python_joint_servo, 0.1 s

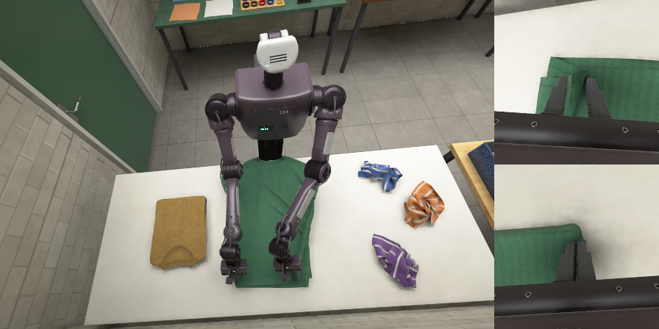R joints 31 -4 3 59 8 -61 -10, 705 -216 825, 47 1 -88, 0 -100 0, 2. L joints 48 -7 -48 41 10 -71 29, 701 45 853, 47 31 -83, 0 -94 -34, 24. Torso joints 778. Base. Camera 722 -66 2014, -45 -6 -89, 3 100 -9
right.servo_j([0.548, -0.072, 0.050, 1.024, 0.146, -1.070, -0.176])
right.gripper.move(0.002)
left.servo_j([0.839, -0.129, -0.841, 0.707, 0.169, -1.242, 0.500])
left.gripper.move(0.024)
torso.move(0.778)
base.move(0.000, 0.000, 0.000)

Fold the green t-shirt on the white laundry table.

right.servo_j([0.548, -0.071, 0.048, 1.024, 0.148, -1.069, -0.176])
right.gripper.move(0.000)
left.servo_j([0.721, -0.001, -0.754, 1.004, 0.152, -1.334, 0.451])
left.gripper.move(0.027)
